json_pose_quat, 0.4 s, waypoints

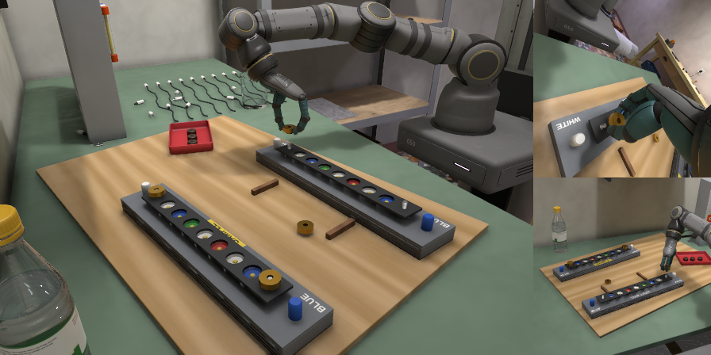R 525 -43 104, 1 0 -100, -61 79 0, 21, tips 13 21 104, 17 54 105, 3 55 105. Base. Camera 911 654 411, -38 -80 -47, -90 44 -3
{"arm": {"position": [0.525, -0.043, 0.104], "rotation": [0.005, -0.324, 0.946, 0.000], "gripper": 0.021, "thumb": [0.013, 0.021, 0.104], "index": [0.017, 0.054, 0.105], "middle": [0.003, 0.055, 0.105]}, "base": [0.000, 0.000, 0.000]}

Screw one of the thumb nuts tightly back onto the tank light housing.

{"arm": {"position": [0.524, -0.044, 0.087], "rotation": [-0.002, -0.324, 0.946, 0.001], "gripper": 0.007, "thumb": [0.014, 0.034, 0.101], "index": [0.017, 0.046, 0.103], "middle": [0.003, 0.051, 0.103]}}
